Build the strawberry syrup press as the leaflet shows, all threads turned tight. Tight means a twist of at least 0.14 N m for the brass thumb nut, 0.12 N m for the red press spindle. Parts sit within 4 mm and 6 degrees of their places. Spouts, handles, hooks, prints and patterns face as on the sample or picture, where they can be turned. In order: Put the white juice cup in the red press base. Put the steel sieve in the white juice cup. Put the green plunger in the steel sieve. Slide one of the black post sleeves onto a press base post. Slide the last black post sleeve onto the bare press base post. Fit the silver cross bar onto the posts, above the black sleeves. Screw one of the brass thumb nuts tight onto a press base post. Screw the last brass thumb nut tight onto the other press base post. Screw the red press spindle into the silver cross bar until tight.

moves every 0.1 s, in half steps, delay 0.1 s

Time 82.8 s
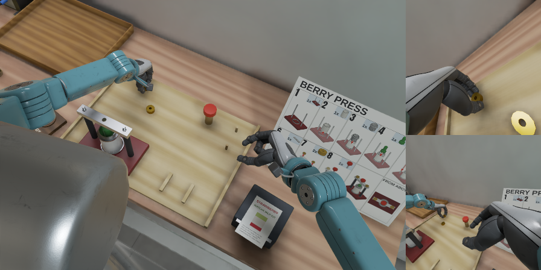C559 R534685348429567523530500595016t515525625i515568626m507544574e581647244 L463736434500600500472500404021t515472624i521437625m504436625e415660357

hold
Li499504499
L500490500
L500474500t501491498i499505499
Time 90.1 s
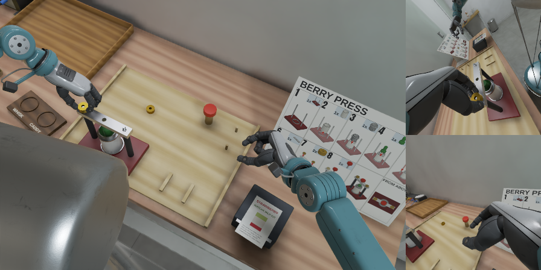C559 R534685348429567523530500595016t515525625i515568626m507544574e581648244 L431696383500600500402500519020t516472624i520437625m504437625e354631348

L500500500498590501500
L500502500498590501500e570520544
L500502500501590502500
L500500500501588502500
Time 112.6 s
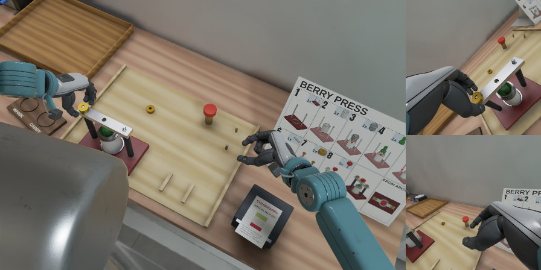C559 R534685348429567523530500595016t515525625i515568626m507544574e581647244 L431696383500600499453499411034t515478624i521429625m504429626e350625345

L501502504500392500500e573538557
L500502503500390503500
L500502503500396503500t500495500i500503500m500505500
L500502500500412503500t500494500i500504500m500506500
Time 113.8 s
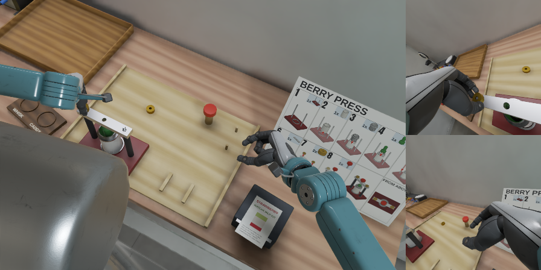C559 R534685348429567523530500595016t515525625i515568626m507544574e581647244 L431696384500600500524500403021t515472624i521435625m504437626e367635357

L500500500499588498500t501487497i499507498m500505498
L500500500499588498500t501488497
L500500500500588500500
L499502498500588500500
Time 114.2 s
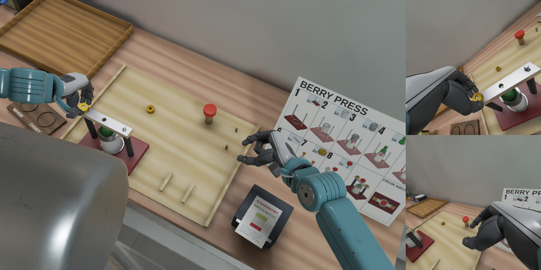C559 R534685348429567523530500595016t515525625i515568626m507544574e581647244 L431696384499600500454499411020t516471624i521435625m504437625e351626346

L499502498499584498500
L499500498499578498500
L499500498499572498500
L499500498500568500500
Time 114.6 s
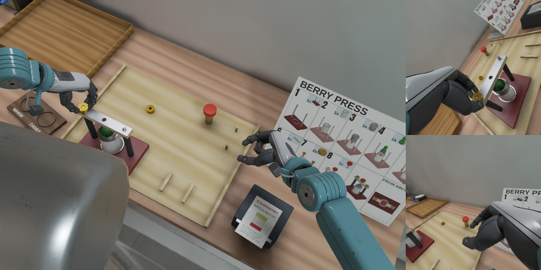C559 R534685348429567523530500595016t515525625i515568626m507544574e581647244 L431696383500600499416499445020t516471624i521435625m504437625e348624343

L499500498500568500500
L500502500500570500500t499489497i500508498
L499502498500578500500e529506531
L499500498500586500500
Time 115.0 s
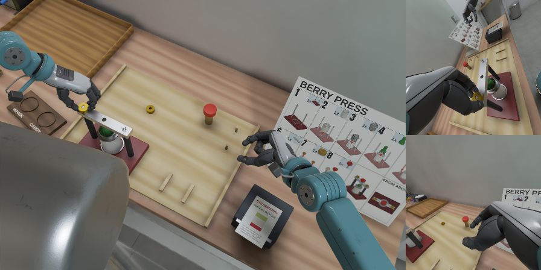C559 R534685348429567523530500595016t515525625i515568626m507544574e581647244 L431696383499600500400499499020t515471624i521435625m504437625e352625347

L499500498500590500500
L499500498499590498500
L499500498500588500500
L500500500500588500500
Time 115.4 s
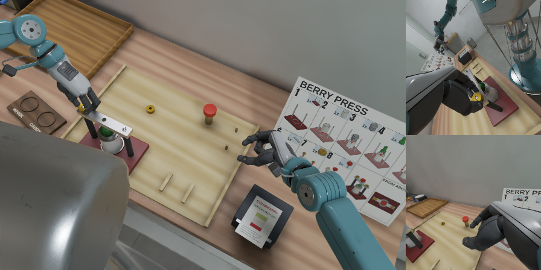C559 R534685348429567523530500595016t515525625i515568626m507544574e581647244 L431696383500600500415500553020t514471624i521435625m504437626e360627354

L498500501500590500500e566506539
L498500501500590500500
L500500500501588502500
L498500501501586502500
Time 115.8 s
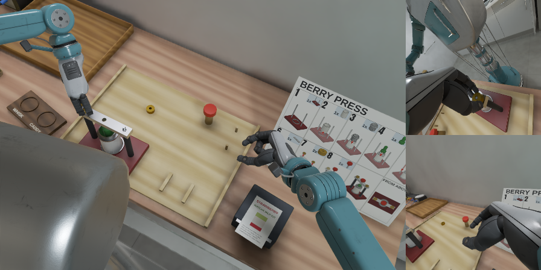C559 R534685348429567523530500595016t515525625i515568626m507544574e581648244 L431696384501600499464501593020t514471624i521436625m504437626e374630362

L498500501501576502500
L498500501500560500500
L499500498500536500500
hold
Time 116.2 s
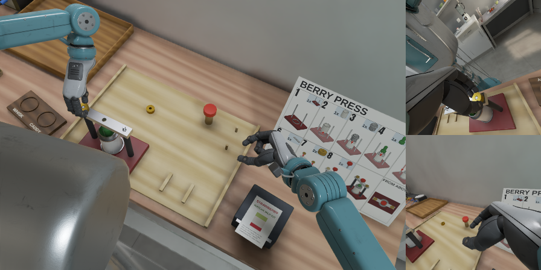C559 R534685348429567523530500595016t515525625i515568626m507544574e581648244 L431696384500600500515500599020t514471624i521436625m504437626e385631366

hold
hold
L498498501500504500500t501493499i500504499m500503499
L498498501500502500500t500499500i500501500m500501500
L499498498500480500500t500501500i500499500m500499500e488492497
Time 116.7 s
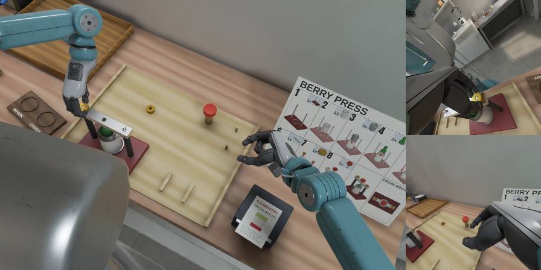C559 R534685348429567523530500595016t515525625i515568626m507544574e581648244 L431696384500600500517500599020t514472624i521436625m504437626e386631366

L499498498500450500500t500501500i500498500m500498500
L500498500500422500500t500502500i500497500m500497500
L500500500500404500500t501502500i500497500m500497500
L499500498500396500500t501505500i500495500m500493500
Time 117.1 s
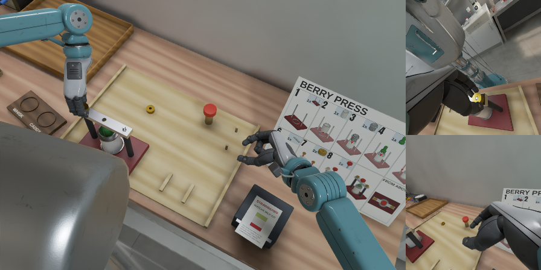C559 R534685348429567523530500595016t515525625i515568626m507544574e581647244 L431696384500600500485500599025t514474625i521434625m504435626e380630365

L500500497500394500500m500495499e420488459
L502500499502394499500
L502500499502394499500t501501500
L502498499500394497500
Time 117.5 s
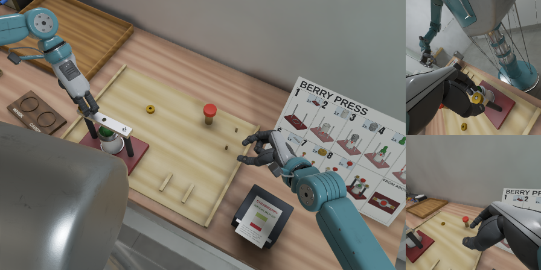C559 R534685348429567523530500595016t515525625i515568626m507544574e581647244 L430696383499600500421499562034t514478625i521429625m504429625e364628356

L502500499500396497500
L502500499500410500500
L503500500500424500500
L503500500500430497500
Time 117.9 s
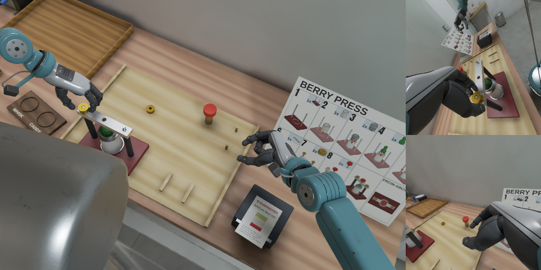C559 R534685348429566523530500595016t515525625i515568626m507544574e581647244 L430696383499600500400499494035t515478625i521429625m504429625e351625346

L502500499500432497500
L502498499500432500500
L501500502500432500500
L502500503500424500500
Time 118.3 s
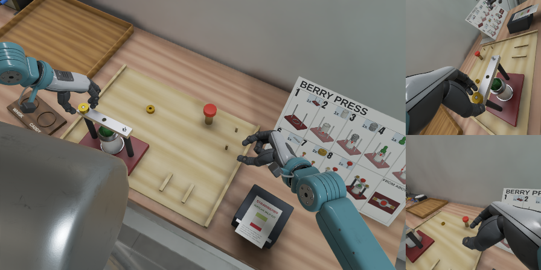C559 R534685348429567523530500595016t515525625i515568626m507544574e581647244 L431696383499600500415499447035t515478625i521429625m504429625e348623343

L501500502500416500500e520508522
L502498503502408499500
L501498504502402499500
L500502503500396500500
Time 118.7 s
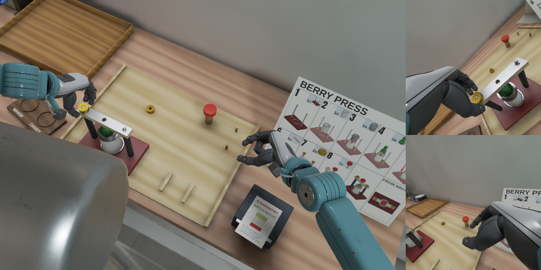C559 R534685348429567523530500595016t515525625i515568626m507544574e581647244 L431696383500600499467499406035t515478625i521429625m504429625e355627349

L500500503501394502500
L500502500501400502500
L500502500501416502500
L500504500498442501500
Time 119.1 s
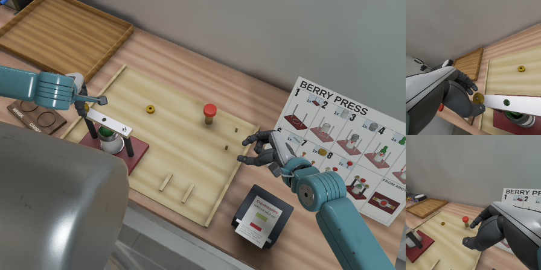C559 R534685348429567523530500595016t515525625i515568626m507544574e581647244 L431696384501600500531500405035t515478625i521429625m504429625e367634357

L500502500498472501500
hold
hold
Lt500496500i500502500m501502500
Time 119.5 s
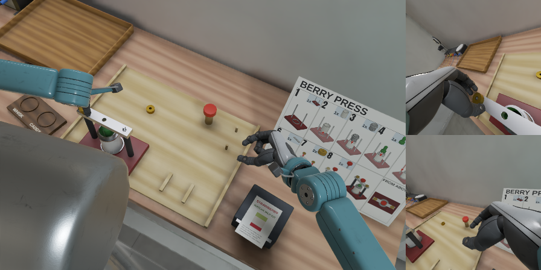C559 R534685348429567523530500595016t515525625i515568626m507544574e581647244 L431696384500600500555500416035t515478625i521429625m504429625e373637360

Lt500494500i500505500m501504500
Lt500494500m500504500
Lt500494500i500505500m500504500
Lt500500499i500505500m500504500
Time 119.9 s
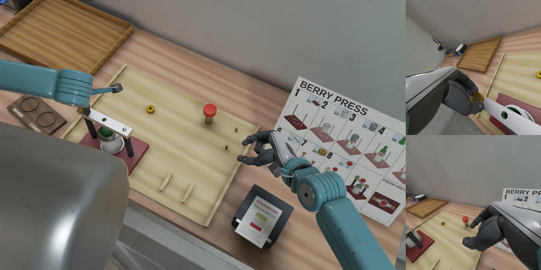C559 R534685348429567523530500595016t515525625i515568626m507544574e581647244 L431696384500600500554500416025t515473625i521434625m504433625e373637360

Li500505500m500504500
Li499500500m500504500
Li500499500m500505500
Lt500501500m500505500
Lt500497500i500504499m500500499
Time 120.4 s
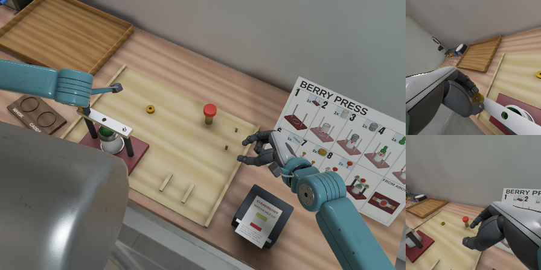C559 R534685348429567523530500595016t515525625i515568626m507544574e581647244 L431696384500600500554500416024t515475624i521435626m504437626e373637360

Lt500492499i500507499m500501499
Lt501488497i499510497m500503498
L500500500500502500500t500493499i500506499m500502499
L500500500500516500500t501494499
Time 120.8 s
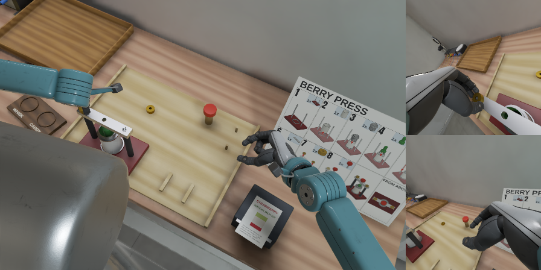C559 R534685348429567523530500595016t515525625i515568626m507544574e581647244 L431696384500600500554500416021t515473624i521437625m504437625e373637360

L499500498500536500500m500502499
L500500497500556500500i499505498
L502502499500570500500e443468473
L500502497499578498500t500493498i499506498
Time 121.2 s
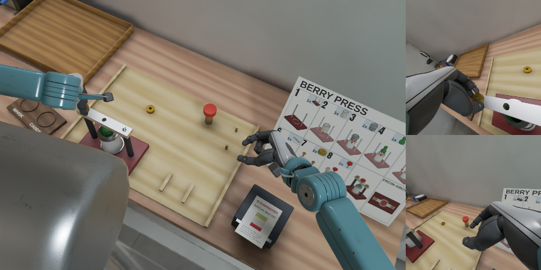C559 R534685348429567523530500595016t515525625i515568626m507544574e581647244 L431696384500600500520500402021t516473624i521437625m504438625e365633356

L499500498499580498500t500491498i500507498m500503499
L499500498500578500500t500490498i500508498
L499500498500578500500t500491498
L499500498499578498500m501503499
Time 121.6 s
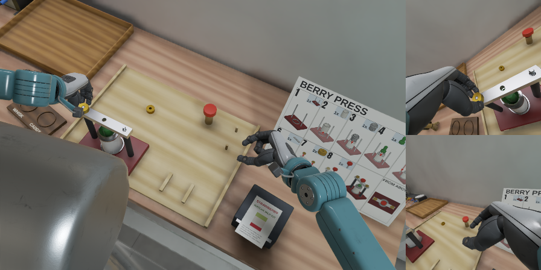C559 R534685348429566523530500595016t515525625i515568626m507544574e581647244 L431696384499600500470500405020t516472624i522436625m504438625e355628350

L499500498499578498500
L499502498500576500500
L499502498500574500500
L499502498497570500500
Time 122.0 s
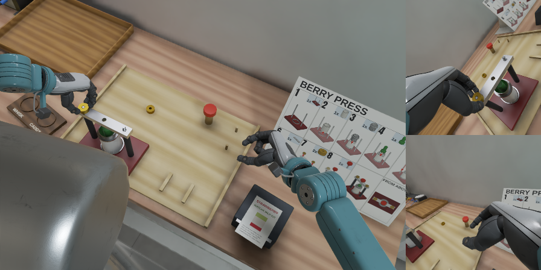C559 R534685348429567523530500595016t515525625i515568626m507544574e581647244 L431696383499600500424500435020t516472624i522436626m504437625e349624344

L497502500497568500500
L497500500500564500500
L497500500500558500500
L499500498500544500500
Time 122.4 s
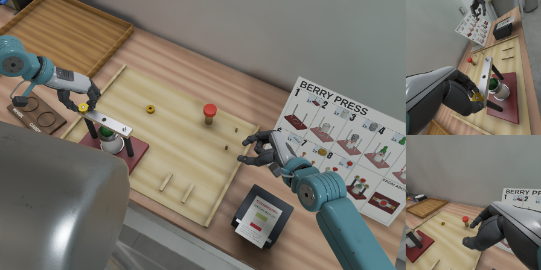C559 R534685348429567523530500595016t515525625i515568626m507544574e581647244 L431696383500600500403500477020t516472624i522436626m504437625e350624345

L499500498500522500500
Lt500493498m500503499
Lt499495498i499506498m500502499
Lt500494498i499507498
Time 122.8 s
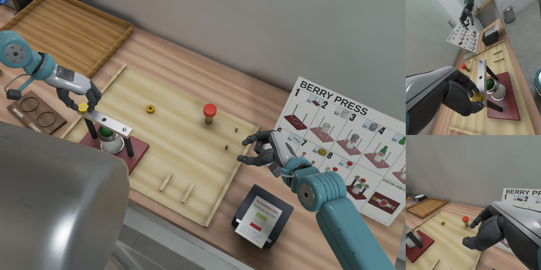C559 R534685348429567523530500595016t515525625i515568626m507544574e581647244 L431696383500600500400500491021t515472624i522436626m504437625e351624346

L497500500500502500500t500492498i499508498m500503499
L497500500500518500500t500491498
L497500500500536500500
L498500501500556500500i500509497e529506528
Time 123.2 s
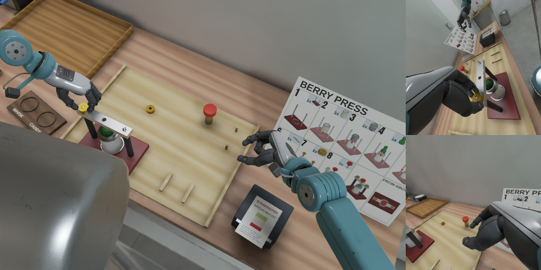C559 R534685348429567523530500595016t515525625i515568626m507544574e581647244 L431696383500600500400500500020t515472624i521436626m504437625e352625347

L498502501500570500500
L498500501500576500500
L497500500501576502500
L498500501501568502500t500495499i499506498m500502499
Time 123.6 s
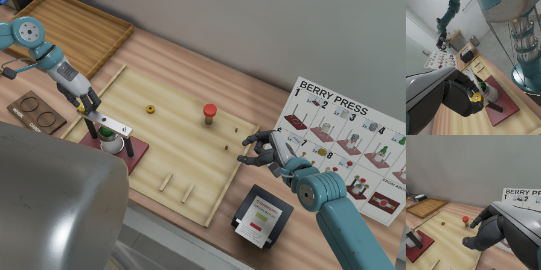C559 R534685348429567523530500595016t515525625i515568626m507544574e581647244 L431696383500600500412501547020t515472624i522437625m504437625e359627353

L498500501500554500500
L498500501500532500500t500495499
hold
Lt499493499i500507498
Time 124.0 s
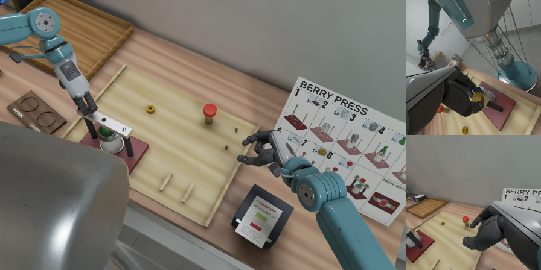C559 R534685348429567523530500595016t515525625i515568626m507544574e581647244 L431697383500600500432500573021t516472624i521436625m504437625e367629358

Lt499492498i500508498
Lt499491498i500509498m501503500
L499500498500508500500e508496507
L499500498500526500500i499509497e522498516
L498500501500546500500m500503499
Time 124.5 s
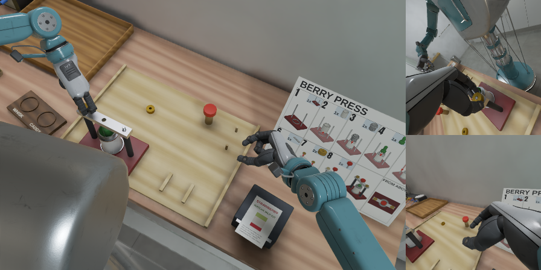C559 R534685348429567523530500595016t515525625i515568626m507544574e581647244 L431696383500600500435500576020t516472624i522437626m504437626e367629359

L498500501501564502500
L498500501501574502500
L498502501500578500500e557500524
L498500501500572500500t496491498
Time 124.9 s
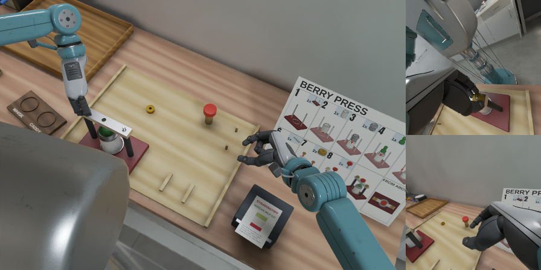C559 R534685348429567523530500595016t515525625i515568626m507544574e581647244 L431697383500600500477500597020t518472624i521437625m504438625e377630363

L498500501500560500500
L498500501500544500500
Lt493492497
L503500500501506502500
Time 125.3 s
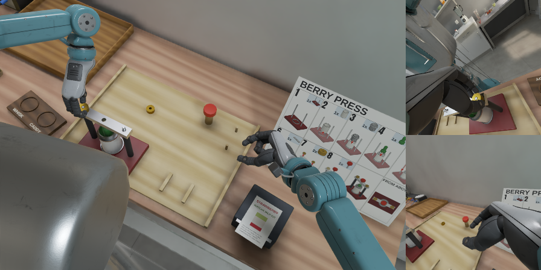C559 R533685348429567523530500595016t515525625i515568626m507544574e581647245 L430696384500600500515500599019t518471624i521438625m504437626e385630367

L503500500
hold
Lt494494499i500506499
L503498500499504498500t498498500i500502500m500501500
L503496500499506498500t500501500i500499500m500499500
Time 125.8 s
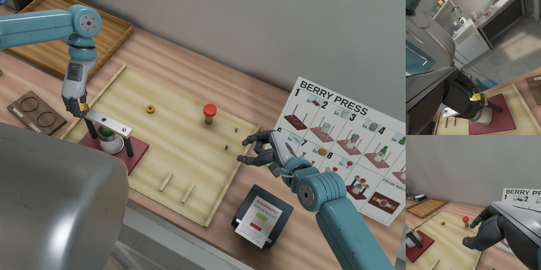C559 R534685348429567523530500595016t515525625i515568626m507544574e581647244 L430697384499600500516500599019t518471624i521438625m504437626e385630367

L503498500500490500500
L503498500500466500500t499502500i500498500m500498500
L502500499500444500500t499502500i500498500m500498500
L500500500500432500500t499505500i500495500m500494500e455494485
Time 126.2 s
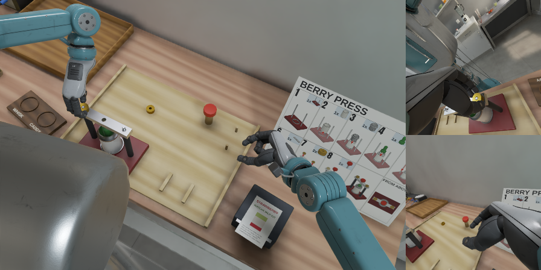C559 R534685348429567523530500595016t515525625i515568626m507544574e581647244 L430696384500600500507500600023t519473624i521435625m504435626e384630366

L499500498500426500500t498504500i500494499m500493499
L499500498500424500500i500495500
L499502498500424500500t498501500
L500502500502424499500
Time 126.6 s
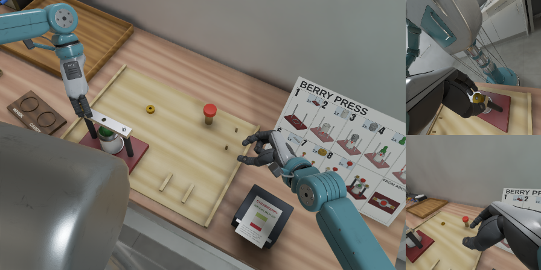C559 R534685348429567523530500595016t515525625i515568626m507544574e581648244 L431696383499600500456500590033t517477624i521429625m503429625e374629362

L502502499502434499500m501500500
L500502500499448498500
L500502500499470498500
hold
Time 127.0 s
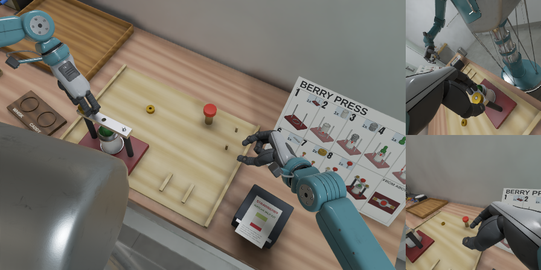C559 R534685348429567523530500595016t515525625i515568626m507544574e581648244 L431697383500600500420500560035t516478624i521428625m504428625e363628356

hold
Lt499499500i500502500m500502500
Lt499496500i500505500m500504500
Lm500504500
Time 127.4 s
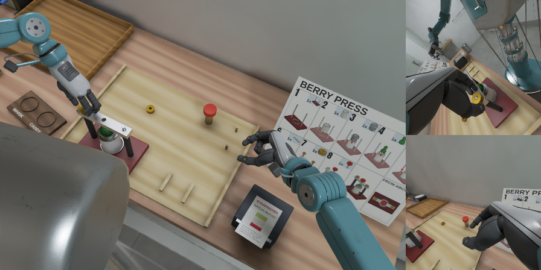C559 R534685348429567523530500595016t515525625i515568626m507544574e581648244 L431697383500600500417500556033t515477624i521429625m504429625e362628355

Li500505500m500504500
Lt500497500i500505500m500504500
Lt500497500i500505500m500504500
Lt500497500i500500499m500504500
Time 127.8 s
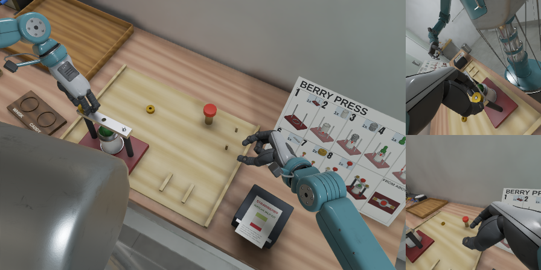C559 R534685348429567523530500595016t515525625i515568626m507544574e581648244 L431697383500600500417500556024t515474624i521435626m504434625e362628355

Lt500502500i500499499m500504500
Lt500497500i500504499m499500500
Lt501489497i499510498m500502498
L500500500500502500500t501487497i499511498m500503498
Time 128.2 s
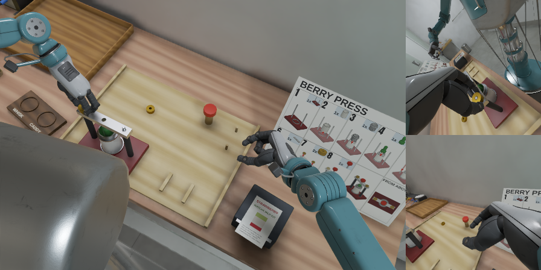C559 R534685348429567523530500595016t515525625i515568626m507544574e581648244 L431697383500600500417500556022t515473624i521436625m504436625e362628355

L498500501500520500500t501486496i499510497m500504498e518498514
L498500501500540500500t501486496i500511497m500504499
L500500500500534500500
L500500500t500486496i500512496m501504499
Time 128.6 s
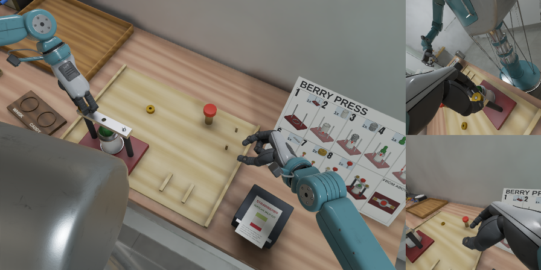C559 R534685348429567523530500595016t515525625i515568626m507544574e581647244 L431697383500600500428500570020t516471624i521436625m504437624e365628357

Lt499483495i499513496m501504499
Lt499481494i499514495m500505498
Lt499480494i499515495m500505498
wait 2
L500500500500502500500
hold
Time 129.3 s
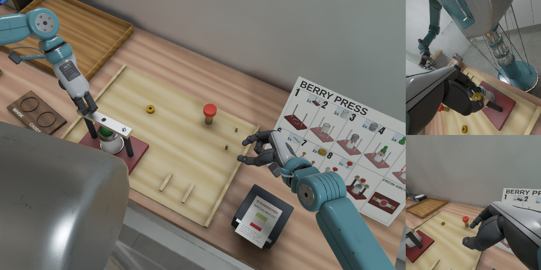C559 R534685348429567523530500595016t515525625i515568626m507544574e581647244 L431697383500600500430500571019t517471624i522437625m504437625e366629358

hold
L500500500500522500500
L500500500501542502500t498481494
L500500500501552502500
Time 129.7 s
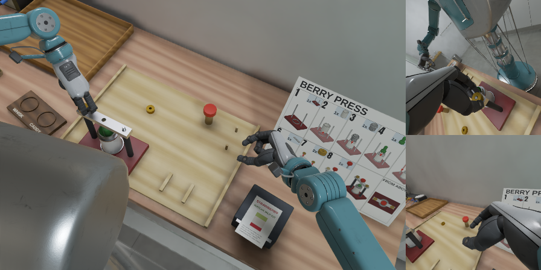C559 R534685348429567523530500595016t515525625i515568626m507544574e581647244 L431697383500600500434501575018t517471624i522437625m504437624e368629359

L497500500500550500500
L497500500500534500500t494481494
hold
Lt492482493i499516494m501503499
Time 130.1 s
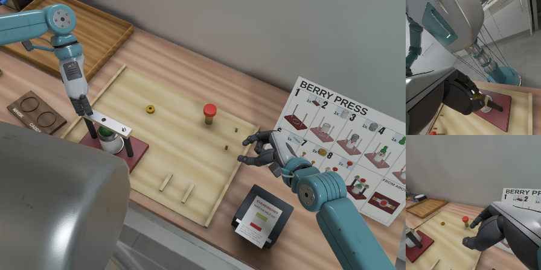C559 R534685348429567523530500595016t515525625i515568626m507544574e581647244 L431697384500600500462500592018t520470624i522436626m504438624e375630363

hold
hold
Lt491482493
hold
Lt490482494
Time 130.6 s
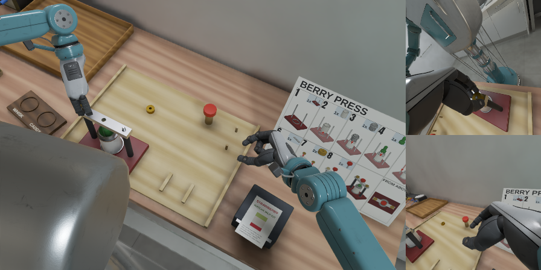C559 R534685348429567523530500595016t515525625i515568626m507544574e581647244 L431697384500600500462500593018t520470624i522436625m504438624e375630363

hold
hold
Lt495491497i499508497m501502499
Lt501500500i500499500m500501500
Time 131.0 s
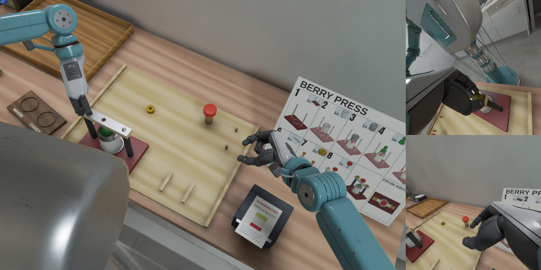C559 R534685348429567523530500595016t515525625i515568626m507544574e581647244 L431697384500600500462500593019t520471624i521435625m504438625e375630363

Lt500501500m500499500
Lt499502500i500499500m500498500
Lt499502500i500499500m500497500
Lt499502500i500498500m500497500
Lt498505500i500494500m500493500
